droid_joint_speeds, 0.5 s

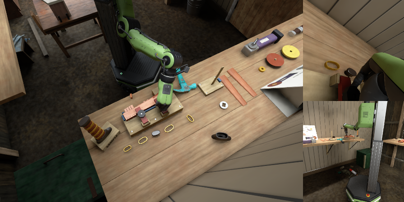R joints 36 45 57 -82 39, 496 -646 915, -23 -10 -97, 37 -93 0, 16, tips 7 24 123, 17 66 124, 6 44 66, -10 41 58. Torso joints 711. Base. Camera 579 -959 1623, -17 40 -90, 93 38 -1

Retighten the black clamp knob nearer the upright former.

[-0.02, 0.01, 0.01, -0.20, 1.22, 0.99, 0.005, -0.003, 0.001, -0.001, 0.007, 0.006, 0.000, 0.002, -0.004, -0.002, 0.003, -0.003, 0.000, 0.000, 0.000, 0.000]
